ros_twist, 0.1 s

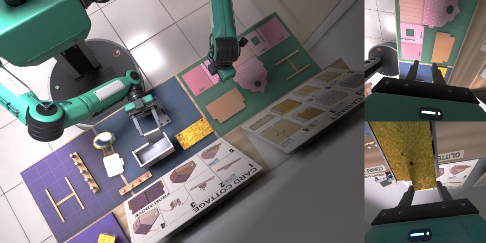R 587 140 163, 99 -14 7, 14 99 2, 60. L 549 459 197, 0 0 -100, 100 -3 0, 36. Base. Camera 821 137 1288, -17 10 -98, 53 85 0

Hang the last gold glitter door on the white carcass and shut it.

right_twist: {linear: {x: 0.027, y: 0.001, z: -0.011}, angular: {x: 0.00, y: 0.00, z: 0.04}}
right_gripper: {position: 0.050}
left_twist: {linear: {x: 0.000, y: 0.000, z: 0.000}, angular: {x: 0.00, y: 0.00, z: 0.00}}
left_gripper: {position: 0.036}
cmd_vel: {linear: {x: 0.000, y: 0.000}, angular: {z: 0.00}}
